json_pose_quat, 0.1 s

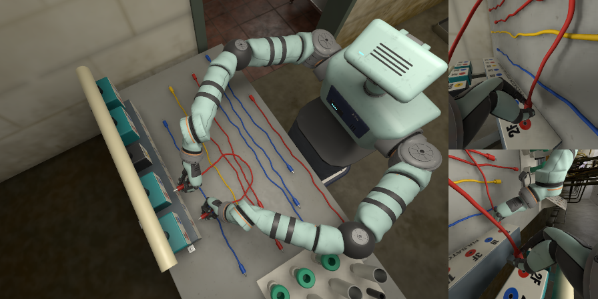R 745 -46 198, 66 -11 -74, 0 99 -15, 3, tips 12 29 104, 13 51 105, 6 38 52. L 731 47 51, 66 11 -74, -1 99 15, 3, tips 14 -28 105, 13 -51 106, 5 -38 52. Base. Camera 691 142 912, -15 -30 -94, -87 49 -2
{"right": {"position": [0.745, -0.046, 0.198], "rotation": [0.352, -0.026, 0.933, -0.068], "gripper": 0.003, "thumb": [0.012, 0.029, 0.104], "index": [0.013, 0.051, 0.105], "middle": [0.006, 0.038, 0.052]}, "left": {"position": [0.731, 0.047, 0.051], "rotation": [0.351, 0.023, 0.933, 0.070], "gripper": 0.003, "thumb": [0.014, -0.028, 0.105], "index": [0.013, -0.051, 0.106], "middle": [0.005, -0.038, 0.052]}, "base": [0.000, 0.000, 0.000]}

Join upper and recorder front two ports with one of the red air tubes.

{"right": {"position": [0.745, -0.046, 0.199], "rotation": [0.353, -0.026, 0.933, -0.068], "gripper": 0.000, "thumb": [0.014, 0.038, 0.101], "index": [0.014, 0.042, 0.102]}, "left": {"position": [0.731, 0.046, 0.051], "gripper": 0.000, "thumb": [0.016, -0.039, 0.101], "index": [0.015, -0.041, 0.102]}}
